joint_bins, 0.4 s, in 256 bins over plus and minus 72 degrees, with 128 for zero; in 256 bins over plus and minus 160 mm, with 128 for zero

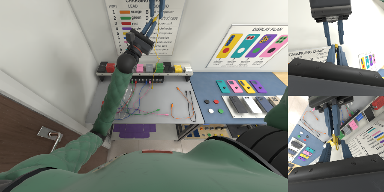R joints 133 42 -112 116 113 -87 -73, 653 -157 1400, 12 -8 -99, 65 76 1, 30. L joints 26 4 -36 131 9 -27 -8, 632 -135 1372, 58 -64 50, -56 -76 -33, 8. Torso joints 801. Base. Head -9 54. Camera 133 -16 1549, 57 -9 -82, -16 -99 0

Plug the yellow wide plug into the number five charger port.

126 131 130 128 132 132 133 69 140 142 116 128 95 127 93 0 128 128 128 128 128 128
